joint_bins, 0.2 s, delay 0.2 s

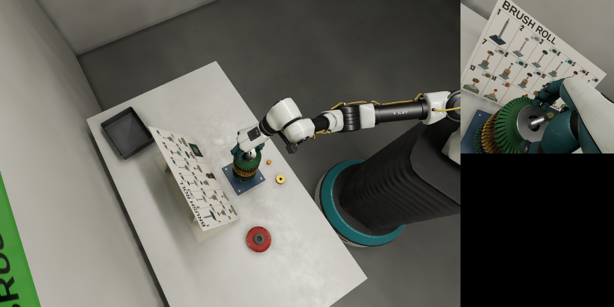R joints 53 48 72 29 -89 11, 540 -620 257, 0 0 -100, 87 -50 0, 51, tips 15 13 124, 24 79 125, 6 79 125, -10 40 64, -21 39 58. Torso joints 287. Base. Camera 864 -458 1145, -29 -22 -93, -64 76 2

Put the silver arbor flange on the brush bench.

143 126 125 122 118 123 93 128 128 128 128 127 128 128 128 128 128 128 127 128 128 128 128 128 128 128
